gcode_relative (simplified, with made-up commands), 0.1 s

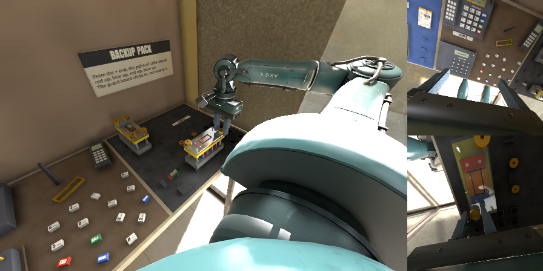R 303 -463 100, 1 0 -100, 99 -11 1, 28. L 467 105 283, 0 0 -100, 0 -100 0, 110. Base. Head -53 39. Camera 81 -68 439, 47 -62 -63, -80 -61 0

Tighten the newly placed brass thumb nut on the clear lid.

T1 G91 G1 X0.0 Y0.0 Z0.0 A0.2 B0.2 C11.7 S27.6
